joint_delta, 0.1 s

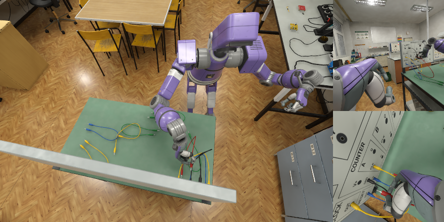R joints 85 33 -28 87 56 -97 140, 652 -187 212, 52 72 -45, 3 -55 -84, 0, tips 18 36 107, 19 56 109, 7 45 63, -10 43 56. L joints 19 42 53 121 102 -87 1, 370 337 235, 22 -62 -76, -88 20 -42, 10, tips 18 -29 106, 17 -65 108, 6 -43 74, -10 -40 66. Torso joints 433. Base. Camera 805 -284 1018, -49 -3 -87, 1 100 -4

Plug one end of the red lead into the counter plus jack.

R548452494390480500531500t503524484i505478482m500500500r500499501 Lt500500500i500500500m500500500r500500499 B500500500
